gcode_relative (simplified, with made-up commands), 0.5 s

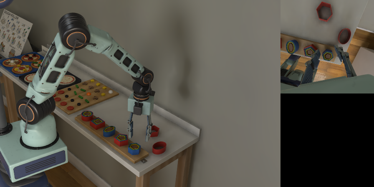R 410 -141 80, 0 0 -100, 62 -78 0, 61. Base. Camera -331 -1152 968, 52 71 -48, 82 -57 5

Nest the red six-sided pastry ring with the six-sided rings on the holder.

G91 G1 X86.6 Y45.6 Z-1.1 A0.0 B0.0 C0.0 S65.9
